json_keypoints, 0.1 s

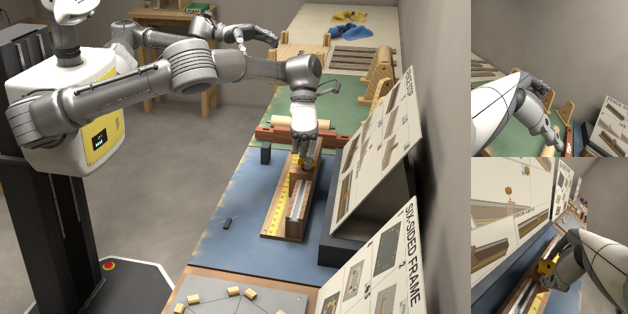R 689 15 118, 0 0 -100, 15 -99 0, 23, tips 14 23 134, 17 76 136, 7 48 68, -11 47 60. L 461 479 264, 72 -59 -38, -68 -70 -22, 104, tips 9 10 133, 25 -112 135, 6 -113 135, -11 -113 131. Base. Camera 808 -1088 750, -24 84 -49, 97 26 -2
{"right": {"points": [689.1, 15.0, 238.0, 685.4, 35.7, 118.0, 691.8, -6.4, 118.1], "thumb": [14.1, 23.5, 134.0], "index": [16.6, 76.3, 135.6], "middle": [7.1, 48.4, 67.8], "ring": [-10.7, 47.1, 60.0]}, "left": {"points": [375.0, 549.8, 309.8, 418.5, 436.3, 251.0, 503.2, 522.4, 277.8], "thumb": [8.8, 9.9, 133.1], "index": [24.9, -112.5, 134.8], "middle": [6.5, -112.5, 135.3], "ring": [-11.3, -113.2, 131.3]}, "base": [0.0, 0.0, 0.000]}

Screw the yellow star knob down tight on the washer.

{"right": {"points": [689.4, 15.4, 239.0, 683.9, 35.9, 119.0, 693.7, -6.4, 119.1], "thumb": [14.2, 22.9, 134.1], "index": [16.6, 76.9, 135.6], "middle": [7.1, 47.6, 68.3], "ring": [-10.7, 46.5, 60.3]}, "left": {"points": [374.8, 549.7, 310.0, 418.3, 436.3, 251.0, 503.0, 522.3, 277.9]}}
